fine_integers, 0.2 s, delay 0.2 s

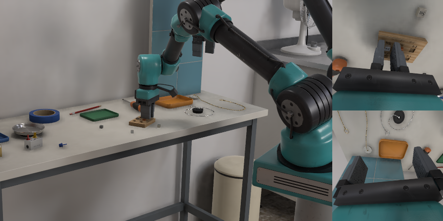R 636 -337 242, 0 0 -100, 0 100 0, 94. L 707 -48 30, -1 0 -100, -14 99 0, 16. Camera -406 1624 622, 50 -82 -27, -85 -53 4
63568,-33674,24153,-3,31412,5,9400,70662,-4792,3023,2195,-31271,-16,1585

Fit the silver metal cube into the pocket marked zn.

63565,-33679,24153,-3,31413,6,9400,70671,-4804,2868,2196,-31273,-13,0
